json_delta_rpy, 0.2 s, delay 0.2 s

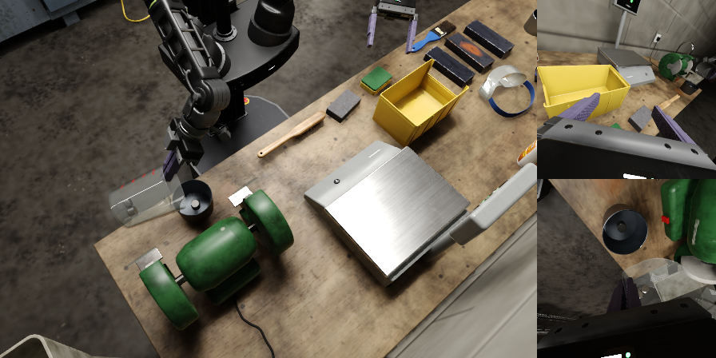R 439 -490 175, -6 -60 -80, 96 -24 10, 5. L 474 279 177, 62 -66 -43, -69 -72 12, 110. Camera 958 -570 1044, -36 28 -89, 61 79 0

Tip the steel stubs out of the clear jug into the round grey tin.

{"right": {"position": {"x": -9.2, "y": -1.8, "z": -15.3}, "rotation": {"roll": -5.2, "pitch": 4.9, "yaw": 1.5}, "grip": 0.00}}
